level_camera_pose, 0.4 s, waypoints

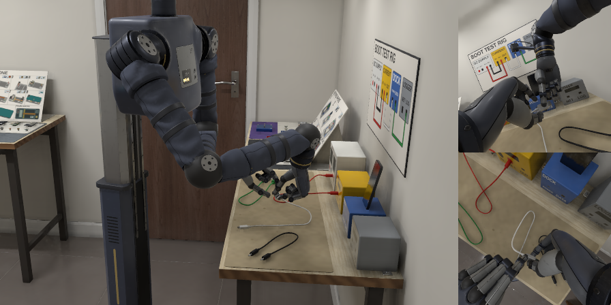R 152 559 1343, -69 66 28, 71 70 8, 0, tips 16 36 124, 16 56 125, 7 45 64, -10 43 57, -22 42 51. L 131 548 1364, 70 65 -30, -69 72 -6, 14, tips 15 -26 124, 15 -67 125, 6 -43 74, -10 -40 66, -22 -39 60. Base. Camera 685, 0 30 95, 100 -1 0
R538640586431566528571570508000t500500500i500500500m500500500r500500500l500500500 L533637591570565470431572494014t500500500i500500500m500500500r500500500l500500500 B500500500

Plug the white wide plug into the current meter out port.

Rt501507498i501494498 L535639590570565471430572494015t501500500m500500501r500500501
